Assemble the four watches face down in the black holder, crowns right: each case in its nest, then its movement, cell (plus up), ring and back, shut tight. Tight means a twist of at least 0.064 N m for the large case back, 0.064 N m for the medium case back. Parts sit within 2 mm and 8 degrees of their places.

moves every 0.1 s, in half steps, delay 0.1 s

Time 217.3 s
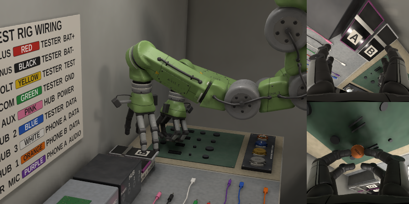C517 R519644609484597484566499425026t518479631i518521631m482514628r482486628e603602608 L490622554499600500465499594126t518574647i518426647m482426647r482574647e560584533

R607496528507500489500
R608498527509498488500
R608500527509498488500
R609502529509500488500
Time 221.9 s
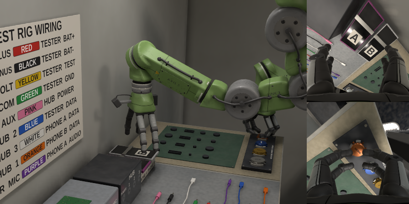C517 R603648629500600500566500425018t518482631i518516630m482517630r482483630e665605590 L490622554499600500465499594126t518574647i518426647m482426647r482574647e560584533

R499518503t500499500i500499500m500499500r500501500
R501522502t500504497i500491496m500492496r500509496
R501526502t500510495i500483491m500483490r500517490
R501532502t500515492i500476486m500477484r500523484
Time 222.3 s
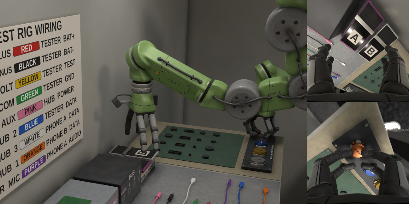C517 R602650630500600501566501425006t518486627i518508626m482509627r482492627e665607590 L490622553499600500465499594126t518574647i518426647m482426647r482574647e560584533

R501532502t500512495i500485492m500484490r500516490
R503530501t500504502i500495500m500491496r500509496
R503530501496500500500t500501504i500499503m500495499r500504499
R504530500t500499505i500501504m500498500r500501500
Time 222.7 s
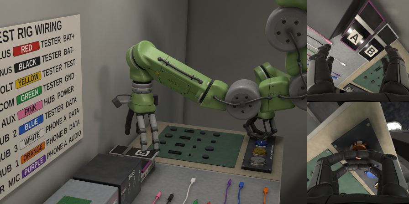C517 R602651630500600502566502425000t518492623i518504623m482507627r482494627e665607590 L490622553499600501465499594126t518574647i518426647m482426647r482574647e560584533

Rt500498505i500503505m500501500r500499500
Rt500497506i500505506m500503501r500497501
R504528500t500496506r500497501
R504518500t500494507i500508507m500505502r500495502
R504504500t500490508i500512508m500508502r500492502
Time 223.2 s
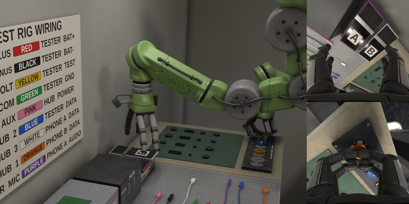C517 R602651630500600502566501425000t518492623i518505622m482509628r482491628e665607590 L490622553499600500465499594126t518574647i518426647m482426647r482574647e560584533

R504494500t500488508i500515508m500510503r500490503
R503484501t500488507i500514507m500508502
R501484502t500490505i500512505r500495501
R499486503t500496501i500505501
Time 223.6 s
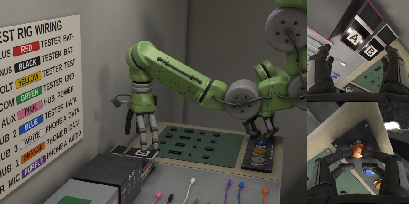C517 R602648629500600500566500425021t518481631i518518630m482518631r482482631e665606590 L490622554499600500465499594126t518574647i518426647m482426647r482574647e560584533

R501494502t500500499i500501500
Rt500502499m500501500
hold
Ri500499500
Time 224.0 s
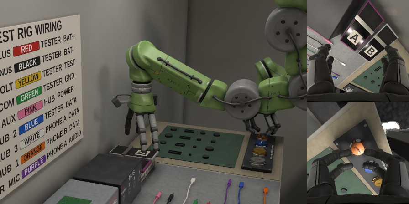C517 R602646629500600500566500425025t518480631i518521631m482520631r482480631e665605590 L490622553499600500465499594126t518574647i518426647m482426647r482574647e560584533

R499500503t500497500i500502500m500503500r500497500
R496490505t500492500i500508500m500508500r500491500
R491476505t500487502i500513502m500514502r500486502
R488458507t500486507i500517510m500517510r500483510
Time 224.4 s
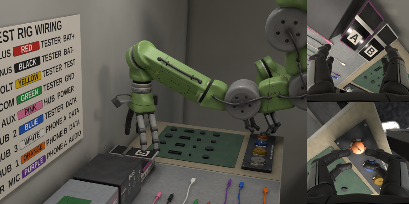C517 R602643630500600500566500425038t518473631i518527631m482526631r482473631e664604591 L490622553499600500465499594126t518574647i518426647m482426647r482574647e560584533

R486448508t500482515i500518515m500518515r500482515
R484448508t500484513i500519513m500519513r500481513
R485454507t500483508i500518507m500518507r500482507
R490466506t500484502i500517502m500518502r500483502
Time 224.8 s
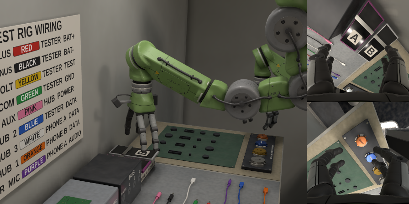C517 R599634630500600500566500425077t518454645i518548646m482547646r482453646e661599593 L490622554499600500465499594126t518574647i518426647m482426647r482574647e560584533

R493478507t500480500i500517500m500518500r500482500
R496490505t500480500i500518500m500518500r500482500
Rt500485500i500514500m500513500r500486500
hold
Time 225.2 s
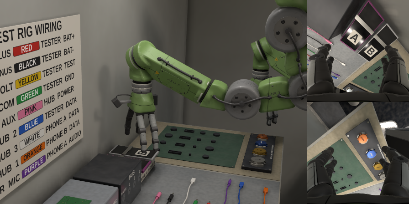C517 R598629631500600500566500425126t518428647i518572647m482572647r482428647e659594594 L490622554499600500465499594126t518574647i518426647m482426647r482574647e560584533

Rm500502500
hold
hold
hold
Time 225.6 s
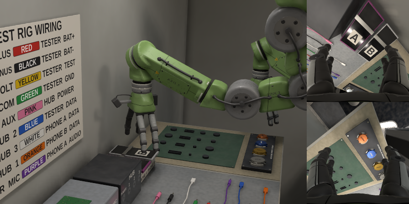C517 R598629631500600500566500425126t518426647i518574647m482574647r482426647e659594594 L490622554499600500465499594126t518574647i518426647m482426647r482574647e560584533

hold
hold
hold
hold
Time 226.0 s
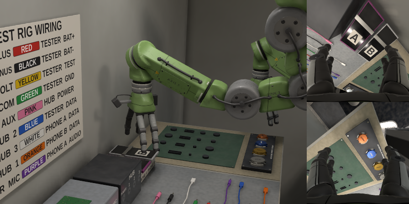C517 R598629631500600500566500425126t518426647i518574647m482574647r482426647e659594594 L490622554499600500465499594126t518574647i518426647m482426647r482574647e560584533

hold
hold
hold
hold
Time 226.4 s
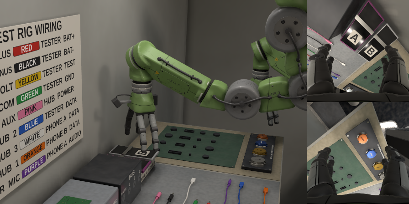C517 R598629631500600500566500425126t518426647i518574647m482574647r482426647e659594594 L490622554499600500465499594126t518574647i518426647m482426647r482574647e560584533

done
